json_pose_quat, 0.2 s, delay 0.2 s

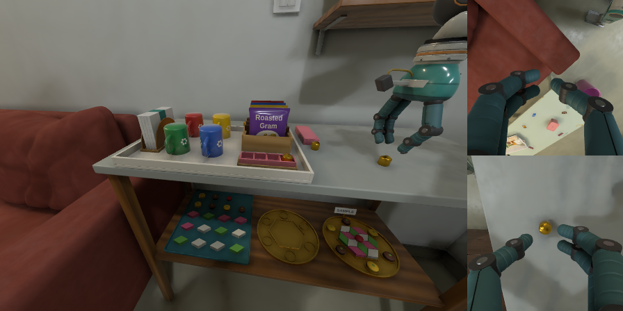R 379 -464 61, 0 0 -100, 93 -36 0, 31, tips 0 -25 146, 12 24 147, -12 24 147. L 419 401 206, 1 0 -100, -97 -24 -1, 13, tips 0 16 146, 12 -14 147, -12 -14 147. Base. Head -18 28. Camera 187 -28 193, 84 -27 -47, -31 -95 0
{"right": {"position": [0.379, -0.464, 0.061], "rotation": [0.002, 0.824, 0.566, 0.000], "gripper": 0.031, "thumb": [0.000, -0.025, 0.146], "index": [0.012, 0.024, 0.147], "middle": [-0.012, 0.024, 0.147]}, "left": {"position": [0.419, 0.401, 0.206], "rotation": [0.005, -0.787, 0.616, -0.003], "gripper": 0.013, "thumb": [0.000, 0.016, 0.146], "index": [0.012, -0.014, 0.147], "middle": [-0.012, -0.014, 0.147]}, "base": [0.000, 0.000, 0.000], "head": [-0.316, 0.489]}

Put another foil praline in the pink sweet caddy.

{"right": {"position": [0.379, -0.464, 0.026], "rotation": [0.002, 0.824, 0.566, -0.001], "gripper": 0.032}}
